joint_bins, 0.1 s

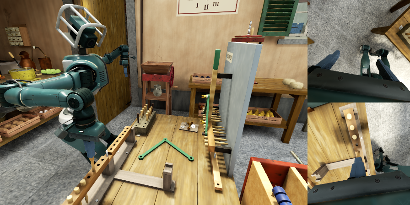R joints 89 134 -87 108 -89 92 -88, 107 -615 191, 0 0 -100, -88 47 0, 0. L joints 94 74 -66 133 110 -109 63, 298 280 293, 0 0 -100, 0 -100 0, 110. Torso joints 348. Base. Camera 223 -1120 571, 21 91 -37, 97 -23 -1

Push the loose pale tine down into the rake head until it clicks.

129 127 120 127 125 121 128 0 128 127 128 128 128 128 129 255 128 128 128 128
